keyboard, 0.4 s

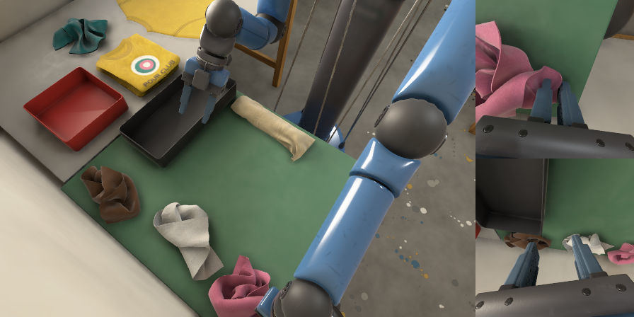R -101 549 420, -34 82 -46, 92 19 -34, 50. L 78 687 -38, -14 98 -16, 76 0 -65, 14. Base. Camera 1503, 1 88 47, 100 -1 0

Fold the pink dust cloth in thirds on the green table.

L> a2 w2 x7
